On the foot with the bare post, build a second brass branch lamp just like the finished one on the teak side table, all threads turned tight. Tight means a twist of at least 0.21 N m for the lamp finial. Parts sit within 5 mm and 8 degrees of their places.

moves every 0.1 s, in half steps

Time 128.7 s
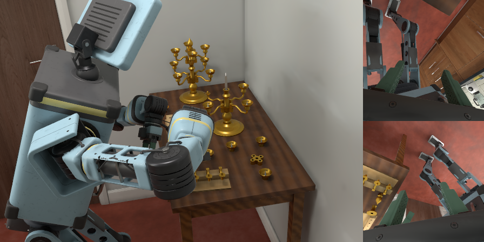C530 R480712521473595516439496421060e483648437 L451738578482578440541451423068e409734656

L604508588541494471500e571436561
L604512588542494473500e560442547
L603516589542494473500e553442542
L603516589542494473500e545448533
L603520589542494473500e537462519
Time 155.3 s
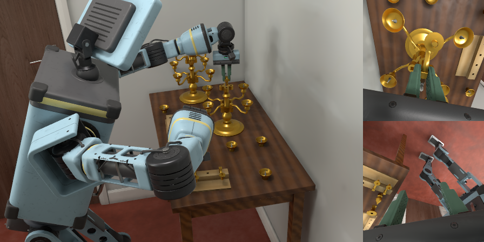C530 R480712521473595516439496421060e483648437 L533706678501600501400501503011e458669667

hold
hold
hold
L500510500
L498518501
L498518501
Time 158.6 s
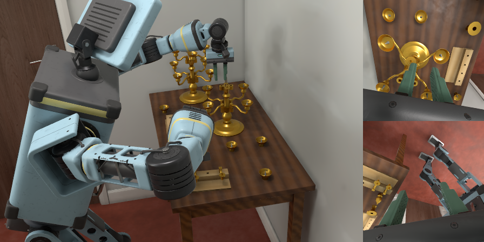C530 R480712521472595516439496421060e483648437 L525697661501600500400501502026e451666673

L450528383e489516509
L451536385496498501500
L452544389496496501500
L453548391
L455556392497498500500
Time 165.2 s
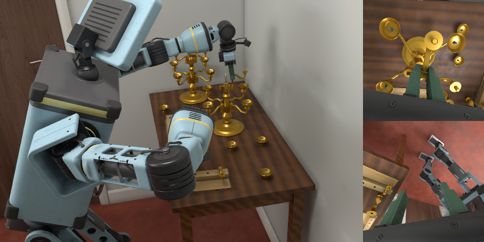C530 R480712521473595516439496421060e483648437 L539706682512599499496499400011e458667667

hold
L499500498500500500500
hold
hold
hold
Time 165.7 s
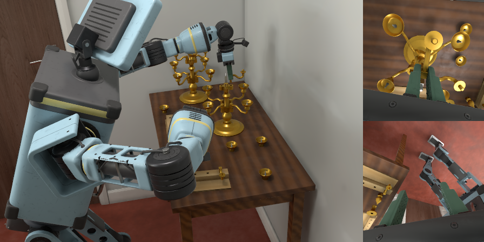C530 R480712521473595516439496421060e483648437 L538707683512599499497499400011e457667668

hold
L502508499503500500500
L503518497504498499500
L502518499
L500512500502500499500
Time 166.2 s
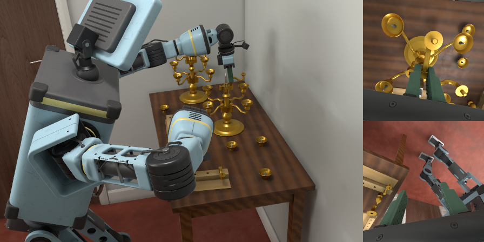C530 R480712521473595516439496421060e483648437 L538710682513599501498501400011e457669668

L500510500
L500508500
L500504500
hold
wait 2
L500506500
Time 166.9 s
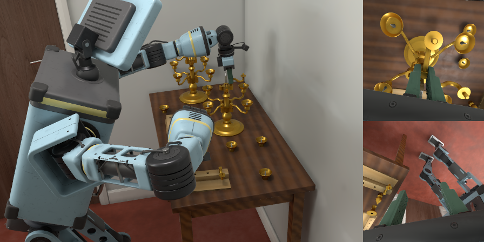C530 R480712521473595516439496421060e483648437 L538711682513599501497502400011e456670669

L500512500
L501514502
L501512502
L500508500
hold
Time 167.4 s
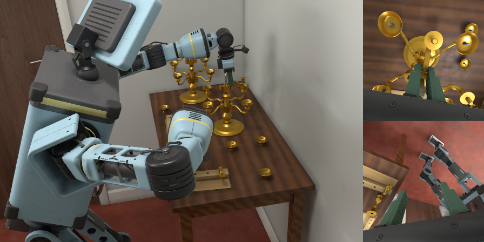C530 R480712521473595516439496421060e483648437 L538714683513599501497502400011e456671669

L500500500
hold
L500502500500500500510
hold
hold
hold
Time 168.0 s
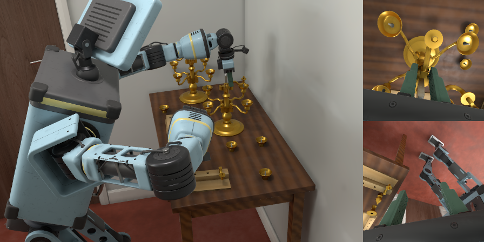C530 R480712521473595516439496421060e483648437 L538714683513599501497502400021e456672669

L500494500
L497472500
L497448497500498500500
L500436484500492500500e506464498
L509436467500482503500
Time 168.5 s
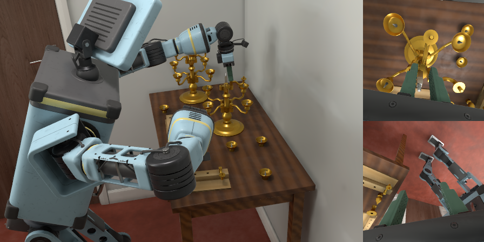C530 R480712521473595516439496421060e483648437 L538705681513599501500501400021e456667669

L525462430500468503500
L538496398500456503500
L536520384498452501500
L531528384500450500505
L519536382498450501500e526520463
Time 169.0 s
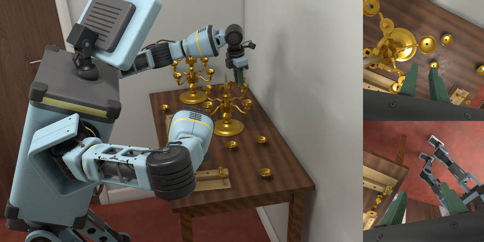C530 R480712521472595516439496421060e483648437 L545704656510599505537501407022e465668659

L510542380498450501500
L498546385498450501500
L489550387497450500500
L478554389497450500500
L467558392498450501500
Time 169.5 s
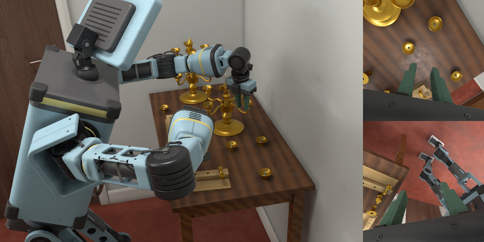C530 R480712521473595516439496421060e483648437 L544717625507600507575499433026e470677650

L458560397498448501500e503542479
L451562400497448500500
L443564407497450500500
L438566413497450500500
L434570420498450501500
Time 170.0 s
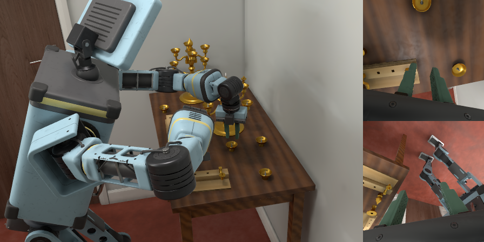C530 R480712521473595516439496421060e483648437 L529734599504600507597498474026e469690645

L437570430498452501500
L451564450497462500500
L467552473497472500500e488532495
L483530488500484500500
L495512497
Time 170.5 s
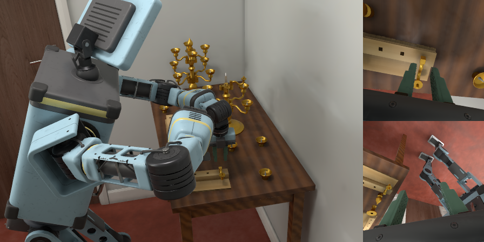C530 R480712521473595516439496421060e483648437 L518749588501600506600498505026e466701642

hold
hold
L501520502498502501500
L500540503
L498552504
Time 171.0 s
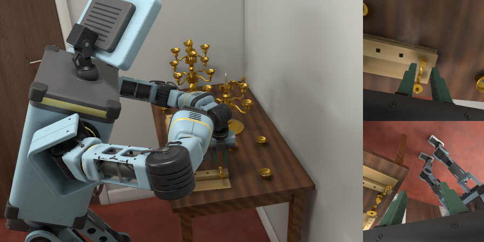C530 R480712521473595516439496421060e483648437 L518753588501600505600499505026e465703641

L500552503
L500542503
L500528500
L500512500
hold
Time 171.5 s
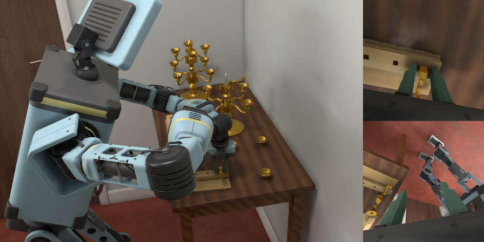C530 R480712521473595516439496421060e483648437 L518762588501600505600499505026e463707640

hold
L500500500500500500474
hold
hold
hold
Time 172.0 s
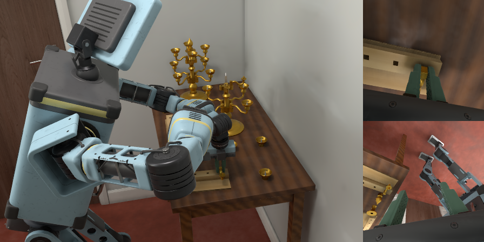C530 R480712521473595516439496421060e483648437 L518762588501600505600499505011e463707640

hold
hold
L500484500
L500468500
L501460502e508480509
L500458503500504500500e507478512
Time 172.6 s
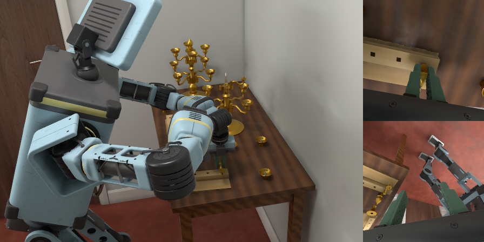C530 R480712521472595516439496421060e483648437 L518756589501600505600499504011e464705641

L502442514500516500500e505470519
L502426527498528501500e504462530
L504414549498538501500e499454543
L501410564498544501500e492450553
L503408578498548501500
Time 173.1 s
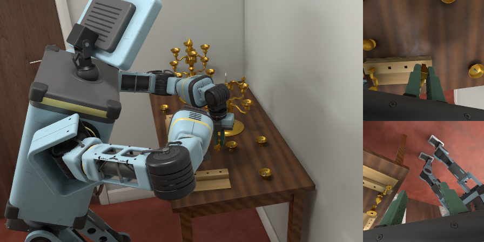C530 R480712521472595516439496421060e483648437 L518735600503600504596499473011e464694651

L502414584498548501500e480436561
L502420590498548501500e476430562
L500426594500548503500e471440556
L499434599500548503500e466456549
L502438602498548501500e465460545
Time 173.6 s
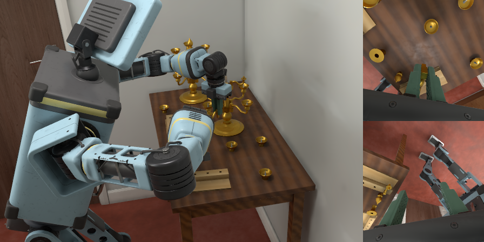C530 R480712521473595516439496421060e483648437 L519715625503600503575500434011e457679666

L500448607500548503500
L500454612500548503500
L501460614501548502500
L502468615501548502500
L505476615501548502500
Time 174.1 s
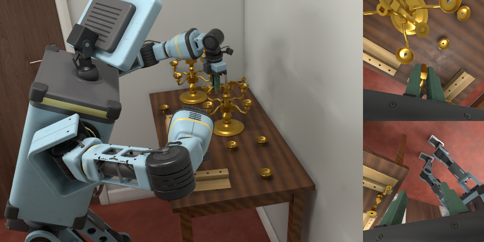C530 R480712521473595516439496421060e483648437 L520704655502600502539501408011e448672676

L509484617501548502500
L516496617501548502500e497482503
L523508606501546502500e508480494
L529518575502536499500e523490486
L531524544502526499500
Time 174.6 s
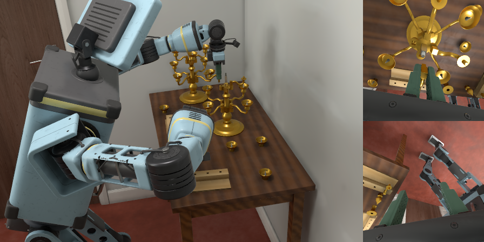C530 R480712521473595516439496421060e483648437 L526705681502600502502502400011e448667676

L523516518503514500500
hold
L502500499
hold
hold
hold
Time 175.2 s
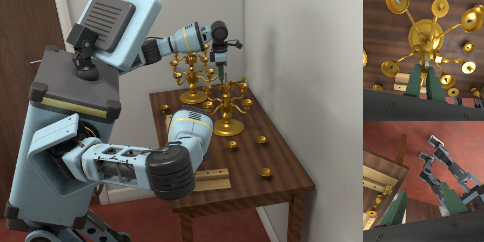C530 R480712521473595516439496421060e483648437 L528706683502600503498503400011e451668673

L500500497
L502500496
hold
L500500500
hold
hold
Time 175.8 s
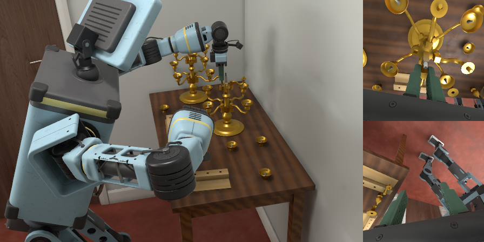C530 R480712521473595516439496421060e483648437 L528707682502600503498503400011e451668673

L500510500498500501500
L498520501496500501500
L500520503
L500512503
L500508500
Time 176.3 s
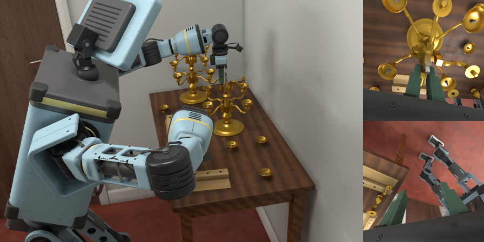C530 R480712521473595516439496421060e483648437 L528710683502600501498501400011e451669673

L499510498
L500510500
hold
hold
L502500499500502503500
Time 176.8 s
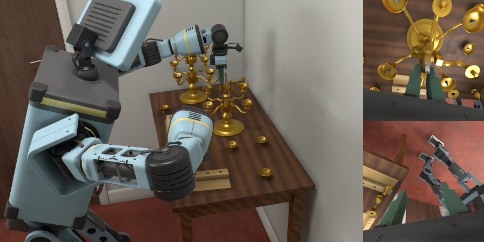C530 R480712521473595516439496421060e483648437 L528710683502600501498501400011e451669673

L502490499
L500490500
hold
L497498500
hold
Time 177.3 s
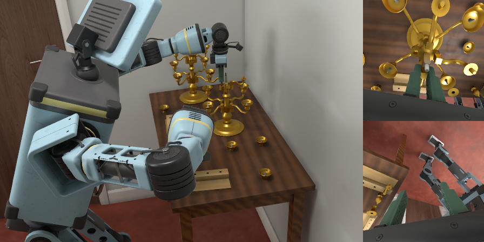C530 R480712521473595516439496421060e483648437 L528709683501600501497501400011e452669673

hold
L500500500502498509500
L499500498503498516500
L500504497
L500508500501500504500
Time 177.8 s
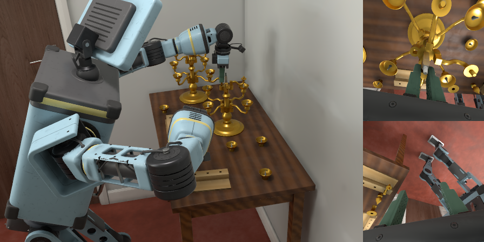C530 R480712521472595516439496421060e483648437 L528709683494600502498502400011e455668670

L498510501
L498508501
L500506500
hold
L500500500
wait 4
L498498501
hold
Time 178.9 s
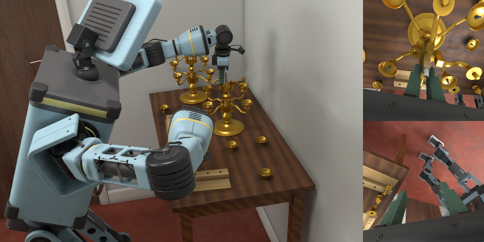C530 R480712521473595516439496421060e483648437 L527711683494600502498502400011e455669670

hold
hold
L500506500
L500512500
L500516500
L498514501
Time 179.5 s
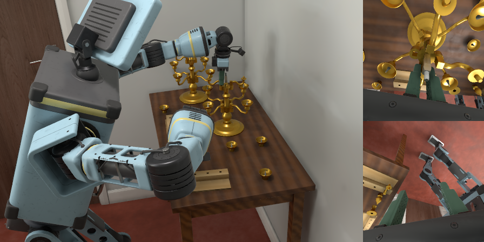C530 R480712521473595516439496421060e483648437 L527713683494600502498502400011e455670670

hold
L500502500
hold
hold
L500500500500500500510
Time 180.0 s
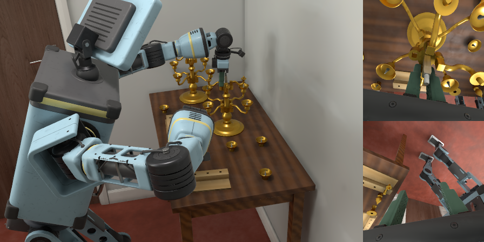C530 R480712521473595516439496421060e483648437 L527714683494600502498502400012e455670670

hold
hold
hold
L500496500
L503474500
L503448497
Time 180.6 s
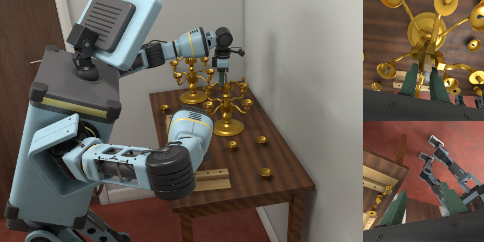C530 R480712521472595516439496421060e483648437 L527712683494600502498502400021e455669670

L499432483500508500500
L490436466500516500500
L477464444499526498500e472492526
L465494423499532498500e458506535
L456514409499536498500e456510534
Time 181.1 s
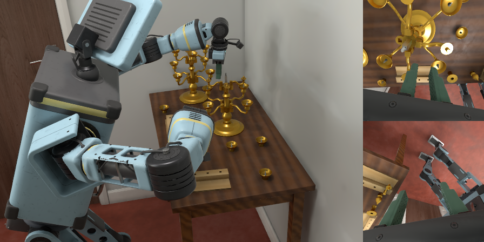C530 R480712521472595516439496421060e483648437 L523701671496600503480502402021e451666674

L451524397497540497500e457512530
L448536390497544497505e465516524
L446542389496546498500
L445546387496546498500
L445548390496546498500
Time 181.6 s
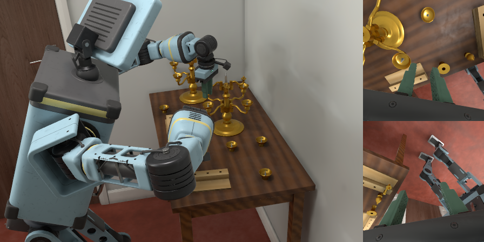C530 R480712521472595516439496421060e483648437 L509710643500600503444503417026e443670679

L446550391494546499500
L447554393494546499500
L450558393496546498500e518526485
L449560394496546498500e523524481
L450560399494544499500e528534471
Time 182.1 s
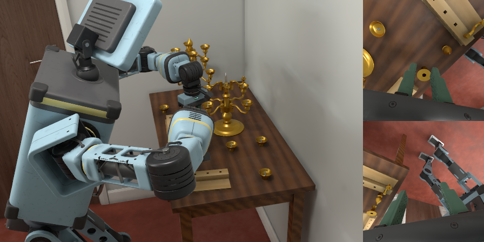C530 R480712521472595516439496421060e483648437 L494724615503600500415502448026e446678676

L450564399496544501500e533542465
L452568402496544501500
L456572406494544499500
L462570423494540499500
L474562446497532500500
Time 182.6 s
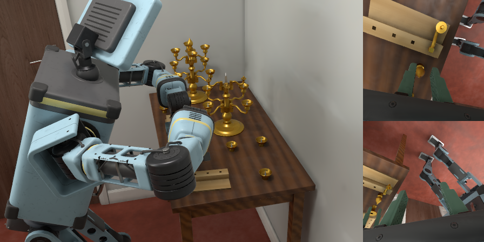C530 R480712521473595516439496421060e483648437 L482743591501600496401501485026e454690666

L486546470497520500500
L495522488
L499506498500502500500
L500500500
hold
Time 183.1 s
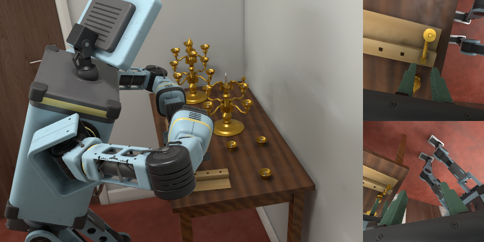C530 R480712521473595516439496421060e483648437 L480749587501600495400501495026e455693663

L500508500
L500528500
L502546499
L502554499
L500550497
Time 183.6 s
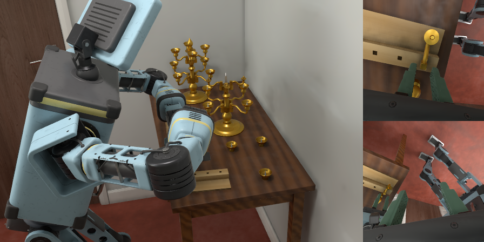C530 R480712521473595516439496421060e483648437 L480757587501600495400501495026e454697662

L499536498
L502520499
L500510500
hold
L500500500
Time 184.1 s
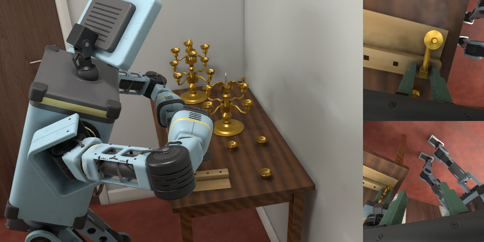C530 R480712521473595516439496421060e483648437 L480763586501600495400501495026e453700661

L500498500500500500474
hold
L500500500
hold
hold
hold
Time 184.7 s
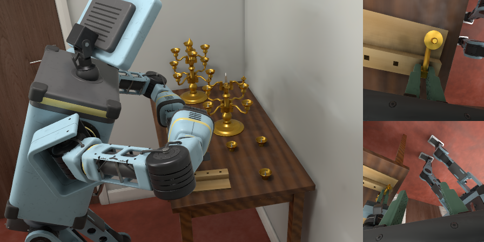C530 R480712521473595516439496421060e483648437 L480762586501600495400501495011e453700661

L500484500e507486502
L500468500
L500458500
L498456501
L495440512500496500500
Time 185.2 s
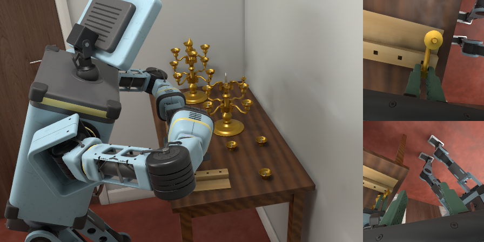C530 R480712521473595516439496421060e483648437 L480753587501600495400501494011e455696662

L492424525500486500500
L489410543498460501500
L489404559498438501500
L493406570497428500500e454446554
L499410577499424498500e450444552
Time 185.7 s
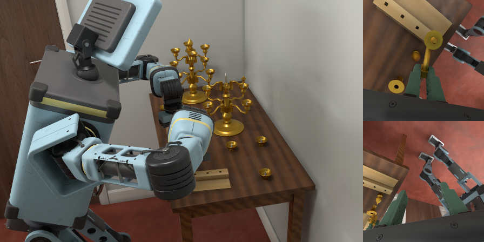C530 R480712521473595516439496421060e483648437 L477729601504600495414501450011e448684673

L504412583500424500500e443446553
L508420587498426501500
L514426592499424498500
L520432596499424498500
L525438599500426500500
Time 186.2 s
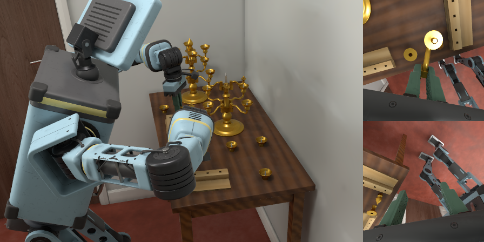C530 R480712521473595516439496421060e483648437 L481709625508600497467500406011e432672685

L529444601502426499500
L536450603500426497500
L540456605500426497500
L546462605502426499500
L550472604502426499500e504484499
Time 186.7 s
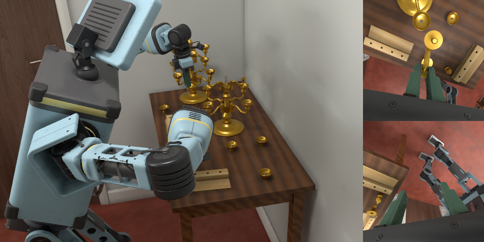C530 R480712521473595516439496421060e483648437 L492697653509600502535499406011e424668688

L557480603503426497500
L562486602503426497500
L569494596503426497500
L577502592504426499500
L580512584504428499500
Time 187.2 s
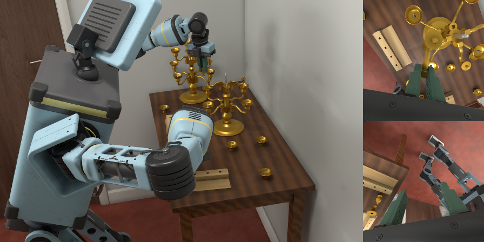C530 R480712521473595516439496421060e483648437 L510694679506600508587499450011e433666685

L583522574504432499500
L580530556504440499500
L578536537504448499500e579492445
L568540519504460499500e571494444
L551540499504478499500
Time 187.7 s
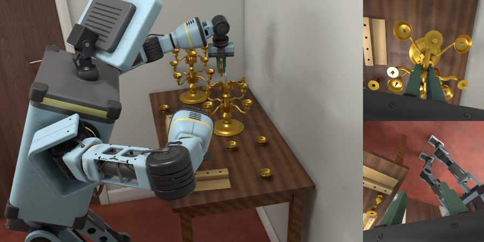C530 R480712521473595516439496421060e483648437 L530702690501599510600499497011e453664672

L535536486
L518520487
hold
hold
hold
L500512500499502498500
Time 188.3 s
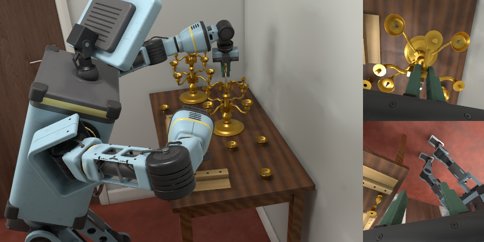C530 R480712521473595516439496421060e483648437 L533706688502599512600499498011e457666668

L498520501497502497500
L500520503
L501512502
L502510499
L500508497
